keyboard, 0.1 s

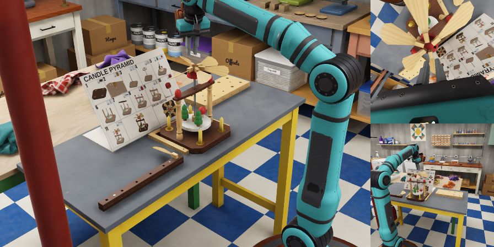R 7 560 1560, -7 98 18, -94 0 -34, 15. Base. Camera 904, -1 48 88, 100 3 0

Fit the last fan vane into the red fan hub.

> a2 r6 s9 q1 z3
